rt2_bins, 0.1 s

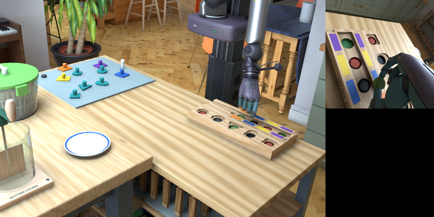R 401 485 67, 0 0 -100, 79 62 -1, 12, tips 17 26 107, 19 62 108, 7 44 64, -10 42 57, -22 41 52. Base. Camera 1576 1157 751, -64 -62 -46, -71 70 4

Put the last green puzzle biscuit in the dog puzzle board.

0 126 147 127 128 127 143 232 128 128 128 128 128 128 128 128 128 128 128 128 128 128 128 128 128 128
